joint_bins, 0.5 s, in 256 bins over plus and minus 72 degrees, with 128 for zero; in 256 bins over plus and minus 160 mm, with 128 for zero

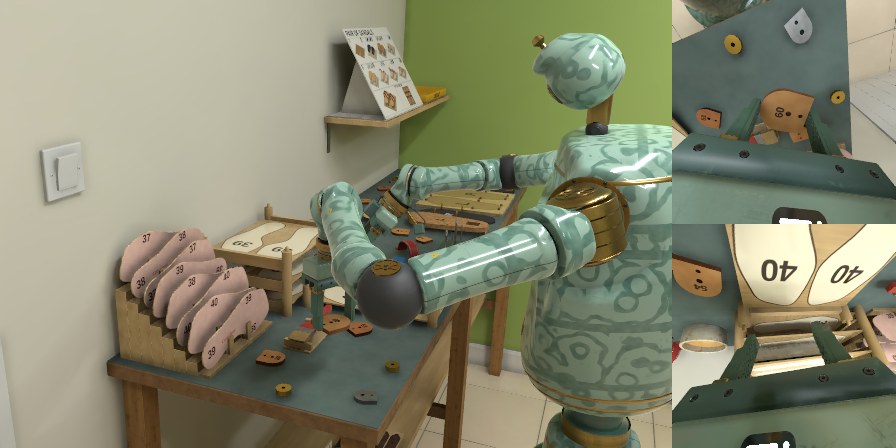R joints 71 52 -72 108 70 -71 -121, 576 -210 104, 59 22 -78, -34 94 0, 72. L joints 78 45 -71 107 121 -123 -110, 467 211 115, 0 0 -100, 52 85 0, 61. Torso joints 333. Base. Camera 55 1258 645, 35 -89 -30, -93 -37 2

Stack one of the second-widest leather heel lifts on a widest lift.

128 128 128 128 128 128 128 167 128 128 128 128 128 128 128 118 128 133 80 128
